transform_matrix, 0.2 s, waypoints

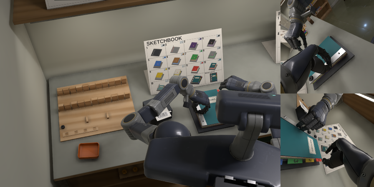R 659 27 97, 38 41 -83, 4 89 45, 9, tips 15 30 124, 15 64 126, 6 44 74, -10 40 66, -21 39 60. L 527 132 61, 0 0 -100, -24 97 0, 13, tips 16 -34 124, 23 -61 125, 6 -62 125, -10 -40 65, -21 -40 59. Base. Camera -494 141 1422, 61 18 -77, 23 -97 -4
right matrix: -0.924 0.038 0.381 0.659 0.205 0.890 0.408 0.027 -0.324 0.455 -0.830 0.097; gripper: 0.009; thumb: 0.015 0.030 0.124; index: 0.015 0.064 0.126; middle: 0.006 0.044 0.074; ring: -0.010 0.040 0.066; little: -0.021 0.039 0.060
left matrix: -0.971 -0.238 0.000 0.527 -0.238 0.971 0.002 0.132 -0.001 0.001 -1.000 0.061; gripper: 0.013; thumb: 0.016 -0.034 0.124; index: 0.023 -0.061 0.125; middle: 0.006 -0.062 0.125; ring: -0.010 -0.040 0.065; little: -0.021 -0.040 0.059
base: 0.000 0.000 0.000

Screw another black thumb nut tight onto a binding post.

right matrix: -0.924 0.043 0.379 0.659 0.208 0.889 0.407 0.027 -0.320 0.455 -0.831 0.097; index: 0.016 0.064 0.126; middle: 0.006 0.044 0.073; ring: -0.010 0.040 0.065
left matrix: -1.000 0.024 0.001 0.527 0.024 1.000 0.001 0.132 -0.001 0.001 -1.000 0.061; gripper: 0.000; thumb: 0.018 -0.056 0.115; index: 0.022 -0.049 0.121; middle: 0.006 -0.052 0.120; ring: -0.010 -0.040 0.063; little: -0.021 -0.039 0.056
